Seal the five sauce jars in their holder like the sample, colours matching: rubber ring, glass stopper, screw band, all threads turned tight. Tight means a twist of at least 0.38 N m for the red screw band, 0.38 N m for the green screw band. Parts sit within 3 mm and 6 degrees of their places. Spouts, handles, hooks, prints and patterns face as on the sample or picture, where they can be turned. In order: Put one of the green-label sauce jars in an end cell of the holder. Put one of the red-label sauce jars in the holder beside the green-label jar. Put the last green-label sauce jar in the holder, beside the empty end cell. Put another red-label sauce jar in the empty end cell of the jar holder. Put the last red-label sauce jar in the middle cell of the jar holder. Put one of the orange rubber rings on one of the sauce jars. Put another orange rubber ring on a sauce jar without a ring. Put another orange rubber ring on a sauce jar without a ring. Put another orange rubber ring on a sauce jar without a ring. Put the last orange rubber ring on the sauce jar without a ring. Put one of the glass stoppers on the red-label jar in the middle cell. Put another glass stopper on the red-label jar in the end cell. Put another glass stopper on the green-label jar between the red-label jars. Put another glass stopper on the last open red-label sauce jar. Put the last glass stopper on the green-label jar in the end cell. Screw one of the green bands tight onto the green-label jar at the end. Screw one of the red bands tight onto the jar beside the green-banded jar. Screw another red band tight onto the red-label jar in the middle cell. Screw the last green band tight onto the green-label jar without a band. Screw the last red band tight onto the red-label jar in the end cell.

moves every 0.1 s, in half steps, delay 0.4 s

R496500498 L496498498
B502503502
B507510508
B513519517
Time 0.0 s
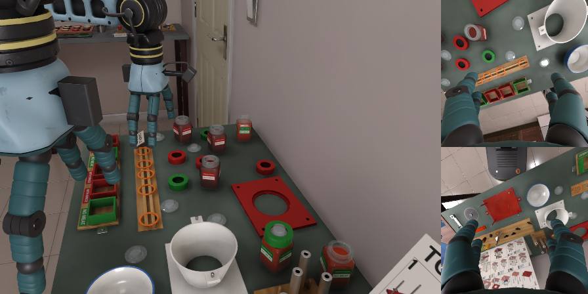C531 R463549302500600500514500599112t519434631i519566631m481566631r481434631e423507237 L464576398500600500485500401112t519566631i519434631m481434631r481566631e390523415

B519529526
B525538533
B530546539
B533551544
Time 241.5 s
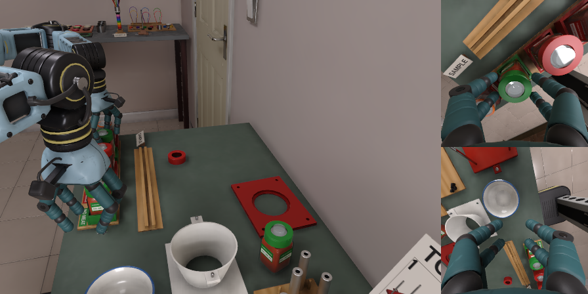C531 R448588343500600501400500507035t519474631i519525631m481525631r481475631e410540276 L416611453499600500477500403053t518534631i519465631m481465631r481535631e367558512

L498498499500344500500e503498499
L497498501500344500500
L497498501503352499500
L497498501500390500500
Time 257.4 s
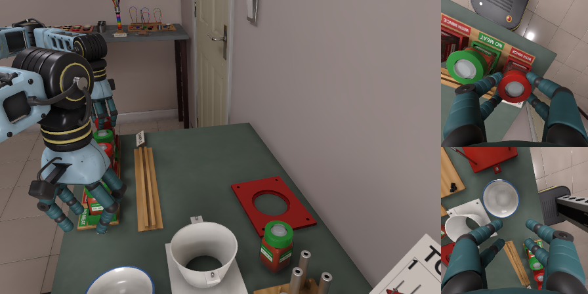C531 R448588343500600500400500507035t519474631i519525631m481525631r481475631e410540276 L411610472500600500440500580034t519525630i519475630m481475631r481526630e348558516

L498506499500652500500i502529488m502530487r502471488
L498504499500654500500i502529488m502530487r502471488
L499502497500656500500i502529488m502529487r502471488
L499502497500656500500t499479493i500531487m500532487r500468487
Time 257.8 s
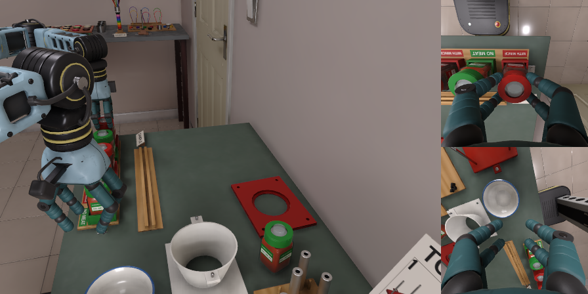C531 R448588343500600500400500507035t519474631i519525631m481525631r481475631e410540276 L411610472500600500496500600034t519525630i519475630m481475630r481526630e348559516

L499504497500656500500
L499504497500656500500
L499502497500656500500
L499502497500656500500
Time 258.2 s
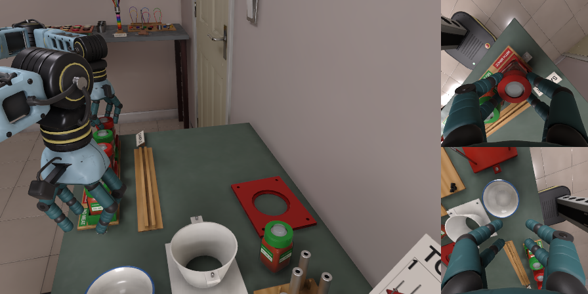C531 R448588343500600500400500507035t519474631i519525631m481525631r481475631e410540276 L411611473500600500570500571034t519525630i519475630m481475630r481526630e348559515

L499502497500656500500
L499504497500656500500
L499502497500656500500
L497502496500656500500
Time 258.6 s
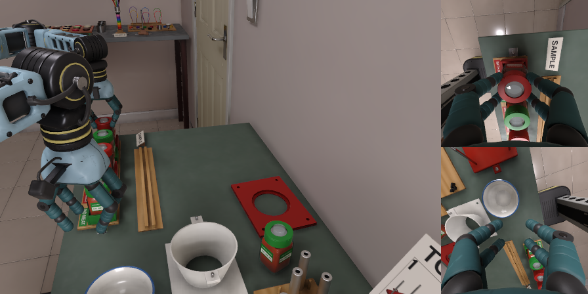C531 R448588343500600500400500507035t519474631i519525631m481525631r481475631e410540276 L411611473500600500600500496034t519525630i519475630m481475631r481525630e348559515

L497502496500656500500
L497502496498656499500
L496504498498656499500
L498502499498656499500
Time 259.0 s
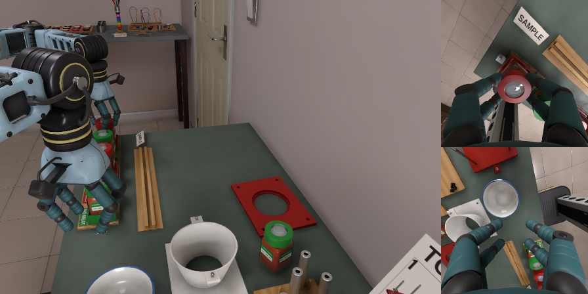C531 R448588343500600500400500507035t519474631i519525631m481525631r481475631e410540276 L411611473500600500565501424033t519525630i519475630m481474631r481525630e348560515

L499502497500656500500
L499502497500656500500
L499504497500656500500
L499502497499654502500
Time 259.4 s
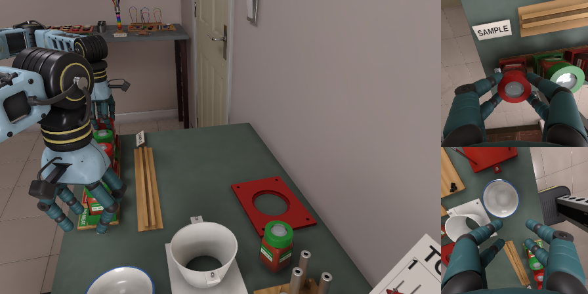C531 R448588343500600500400500507035t519474631i519525631m481525631r481475631e410540276 L411611473500600500488500401033t519525630i519475630m481474631r481525630e348560515

L499502497499654502500
L499502497499656502500
L499502497499656502500
L499502497500640500500
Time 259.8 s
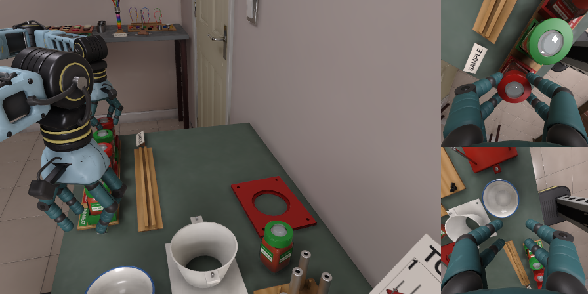C531 R448588343500600500400500507035t519474631i519525631m481525631r481475631e410540276 L411611473500600500419500442033t519525630i519475630m481474631r481525630e348560515

L499502497500596500500
hold
hold
hold
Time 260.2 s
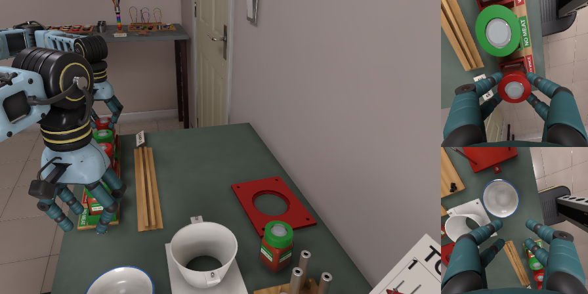C531 R448588343500600500400500507035t519474631i519525631m481525631r481475631e410540276 L411611472500600501402500519033t519525630i519475630m481475631r481525630e348560515

hold
hold
hold
hold
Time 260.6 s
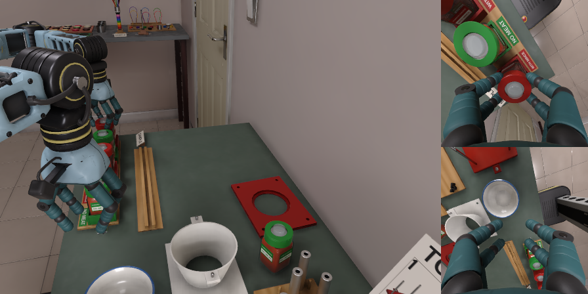C531 R448588343500600500400500507035t519474631i519525631m481525631r481475631e410540276 L411611472500600501409500541033t519525630i519475630m481475631r481525630e348560515

L498500499500484500500t500489497i500517495m500517495r500483495
L498500499500464500500t500499500i500499500m500499500r500499500
L498498499500430500500t500502500i500498500m500498500r500502500
L498498499500398500500t500504500i500496500m500496500r500504500
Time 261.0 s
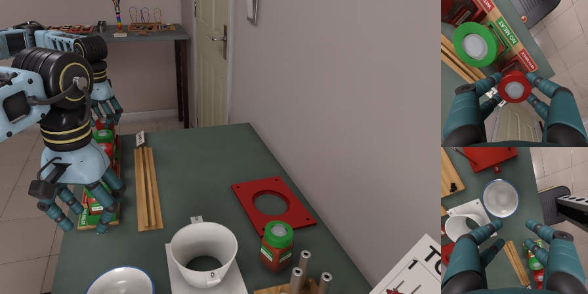C531 R448588343500600500400500507035t519474631i519525631m481525631r481475631e410540276 L411611472500600501409500541033t519525630i519475630m481475631r481525630e348560515

L498498499500376500500t500507500i500493500m500494500r500506500
L498498499500364500500t499507500i500493500m500494500r500507500
L498498499500360500500r500505500
L498498499501360498500t499501500i500498500m500498500r500502500
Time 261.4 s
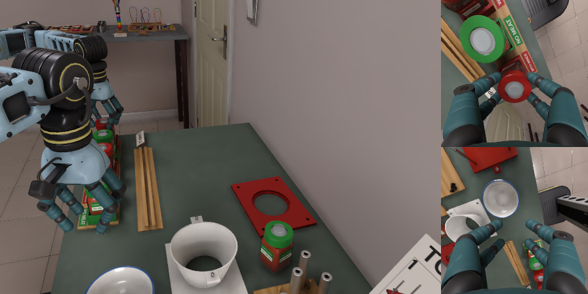C531 R448588343500600500400500507035t519474631i519525631m481525631r481475631e410540276 L411611472500600501401500514040t519528630i519472631m481472631r481529631e348560515

L498498499501360498500
L498500499501360498500
L498500499500358500500
L498500499500358500500e499496502
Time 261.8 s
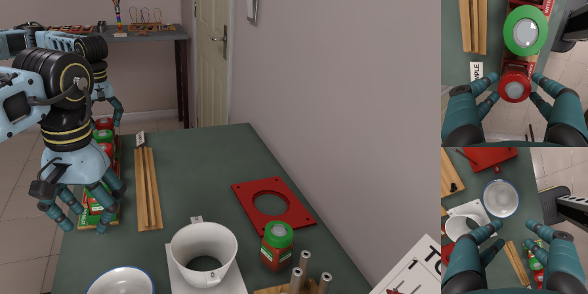C531 R448588343500600501400500507035t519474631i519525631m481525631r481475631e410540276 L411611472499600500417500444052t518534630i519466631m481466631r481534631e348561515

L498498499500358500500
L497498501501358498500
L497498501501358498500
L498498499501360498500
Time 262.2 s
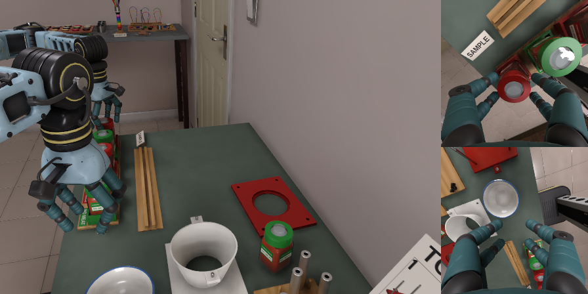C531 R448588343500600501400500507035t519474631i519525631m481525631r481475631e410540276 L411611472499600500468500405051t518534630i519466631m481466631r481534631e348561515

L498500499500360500500
L498500499500360500500
L498500499500358500500
L498500499500358500500
